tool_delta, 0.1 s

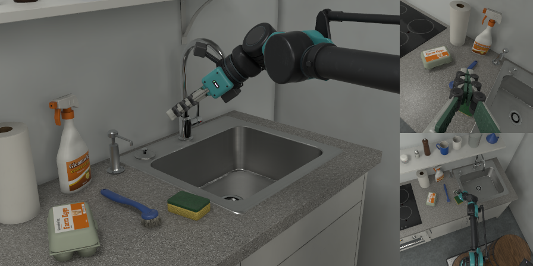R -62 365 1051, -75 61 24, 31 1 95, 0. Camera 1561, -1 37 93, 100 2 0

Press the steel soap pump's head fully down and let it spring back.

R508537543492496506500
